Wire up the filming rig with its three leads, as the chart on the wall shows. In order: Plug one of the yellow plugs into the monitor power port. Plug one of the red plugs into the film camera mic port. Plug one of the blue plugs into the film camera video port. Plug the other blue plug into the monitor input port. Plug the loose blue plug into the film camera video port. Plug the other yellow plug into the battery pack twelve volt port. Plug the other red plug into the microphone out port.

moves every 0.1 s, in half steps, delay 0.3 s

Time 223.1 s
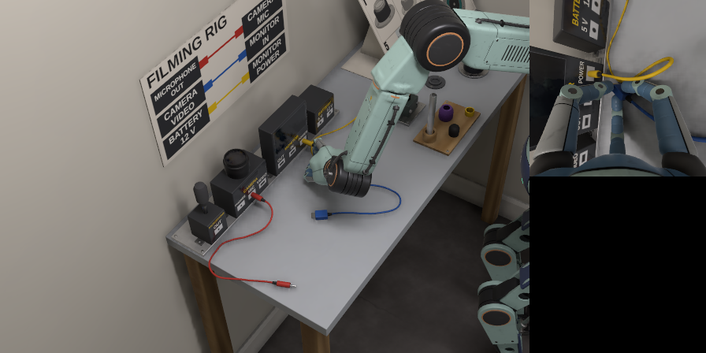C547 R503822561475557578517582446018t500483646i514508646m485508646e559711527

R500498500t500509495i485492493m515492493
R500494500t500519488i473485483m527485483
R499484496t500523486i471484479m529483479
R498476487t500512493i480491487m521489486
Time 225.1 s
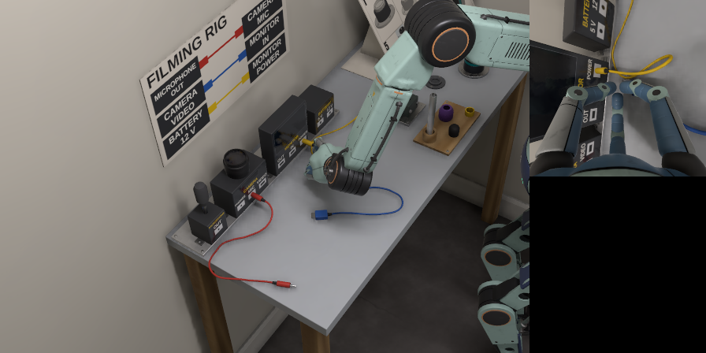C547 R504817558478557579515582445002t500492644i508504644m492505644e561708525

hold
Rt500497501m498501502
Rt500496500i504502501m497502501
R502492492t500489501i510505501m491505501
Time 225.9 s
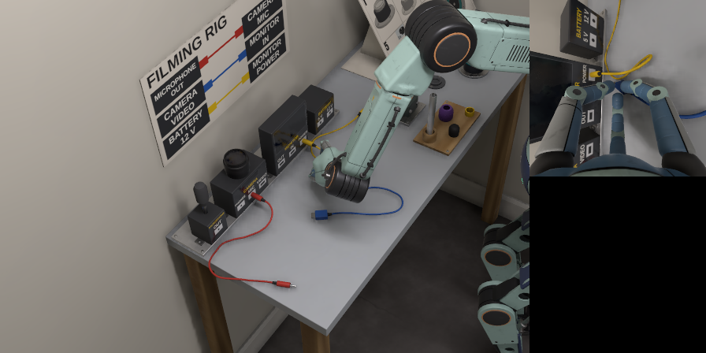C547 R507815553484557580511582444022t500481647i516509647m484509647e562707522

hold
hold
hold
R489514527500498500500
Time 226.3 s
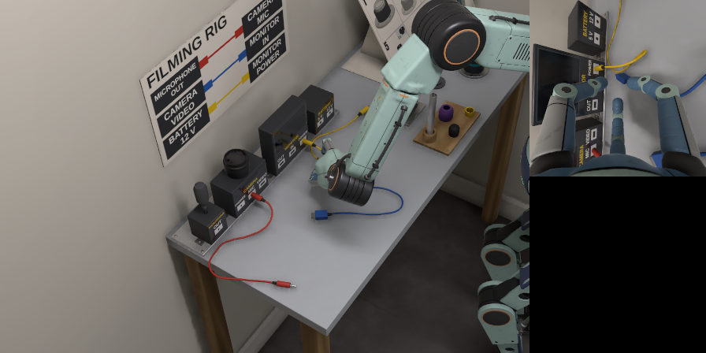C547 R508812548484557580511582444036t500474646i522513647m478513646e563705519

R477530552500496500500
R479534551500492500500
R486530536500490500500
R491524523500492500500
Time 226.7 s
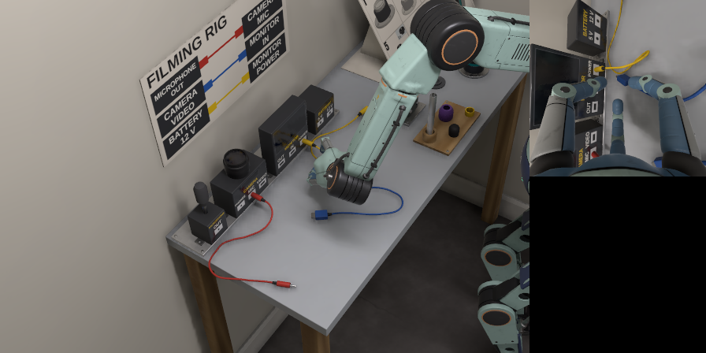C547 R505816555482557580512582444037t500473646i523513647m477513646e561707523

R494516516500494500500
R492504506
R487496499500496500500
R486492493500494500500
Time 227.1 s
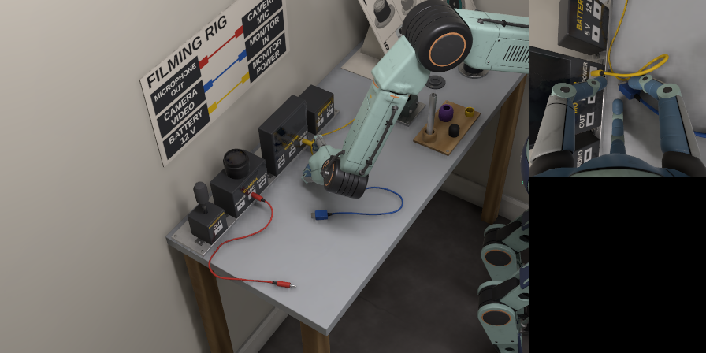C547 R503820560478557579516582445037t500473646i523513647m477513646e559710526

R486492493498494501500
R486494493498496501500
R486498493500496500500
R487502492500494500500
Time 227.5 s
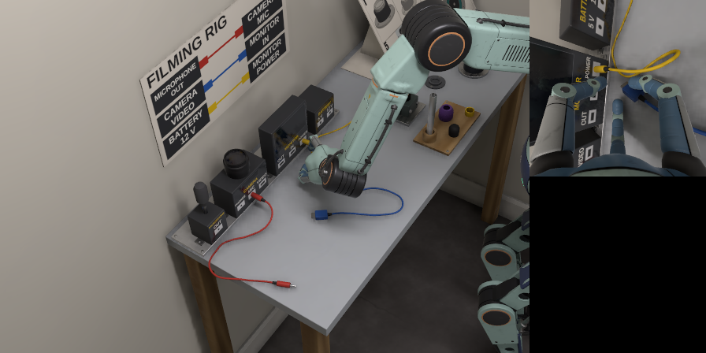C547 R500819559475558578517582445037t500473646i523513647m477513646e559710526

R490506492
R494504494500498500500
hold
R498502501i499503500
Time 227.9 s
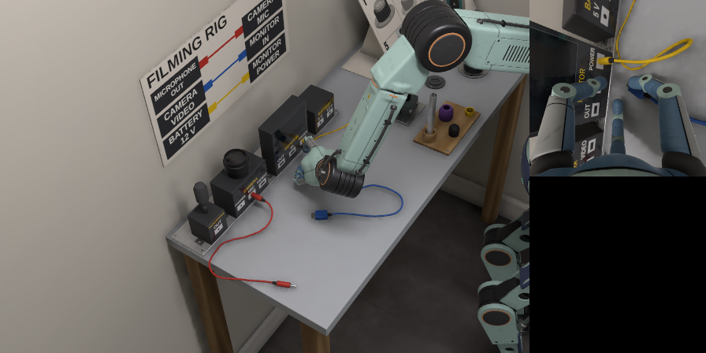C547 R497819557473558577519582446037t500473646i524511646m477513646e559710525

Ri499504500
Ri499503500
R502498499500496500500t500507498i491498498m509495497
R506496498500490500500t500515494i482492492m518489491
R509498496500486500500t500523489i473485484m527484483
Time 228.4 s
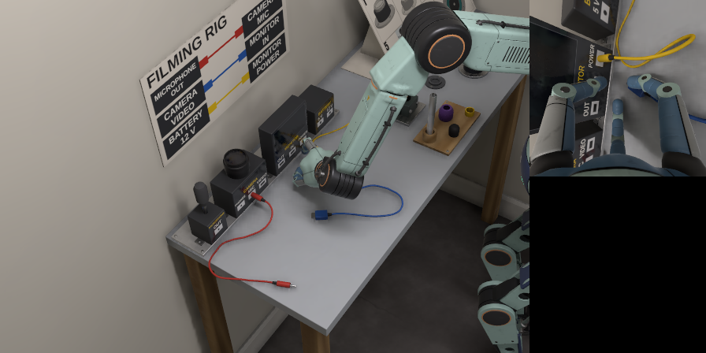C547 R497819557473558577519582446036t500473646i523511646m477513646e559711525

R513500494501484502500t500522488i474485482m526485482
R513502491501482502500t500493505i509505507m491505507
R513502491500482500500i509507507m491507508
R511502495501484497500t500491505i507506506m492506507
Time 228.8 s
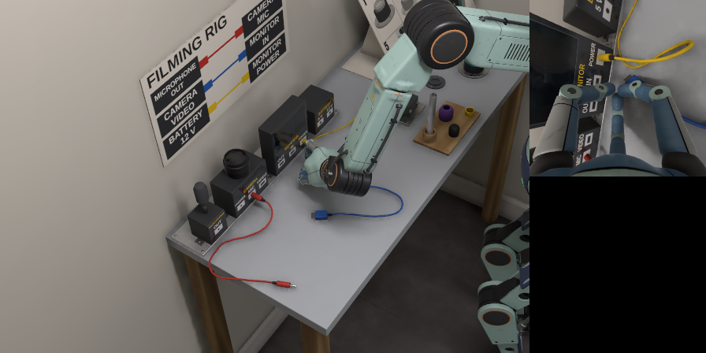C547 R499819556464557574525582449000t500491639i506502638m495502637e560708525

R511504498501486494500t500501503i502502504m498502504
R507506500503492493500t500505501i500500503
R506508501506496491500i499499502m502499501
R503506501508498487500t500507497i495497497m505497497
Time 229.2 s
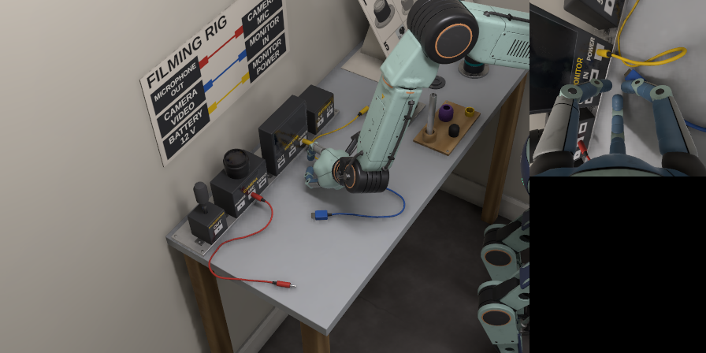C547 R501820555457557570533582453016t500483646i513508646m487508646e562705525

R500504500510500486500t500501500i499499500m501499500
hold
hold
hold
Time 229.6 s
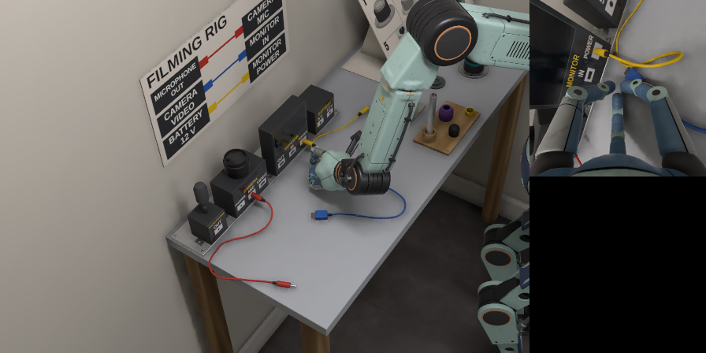C547 R502821555461557572540581458007t500489645i510505645m490506645e561707525

hold
R506500501498500504500t500503499i497499499m503498499
R511498502494502506500t500508496i490495494m510494494
R513496505496506508500t500515492i481490488m519489488
